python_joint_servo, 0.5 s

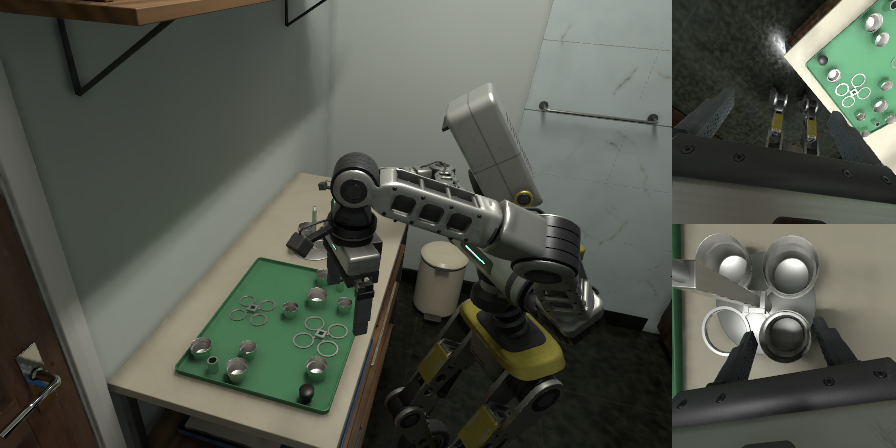R joints 108 124 -109 118 -106 68 14, 275 -549 61, 39 -13 -91, -31 -95 0, 67. L joints 142 14 -134 52 -36 104 -155, 495 176 402, 0 0 -100, 0 -100 0, 110. Torso joints 387. Base. Camera 706 674 869, -30 -80 -52, -94 33 5
right.servo_j([1.890, 2.164, -1.899, 2.054, -1.856, 1.189, 0.248])
right.gripper.move(0.067)
left.servo_j([2.483, 0.245, -2.331, 0.907, -0.636, 1.823, -2.711])
left.gripper.move(0.110)
torso.move(0.387)
base.move(0.000, 0.000, 0.000)

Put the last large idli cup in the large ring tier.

right.servo_j([1.879, 2.154, -1.810, 2.069, -1.812, 1.260, 0.253])
right.gripper.move(0.068)
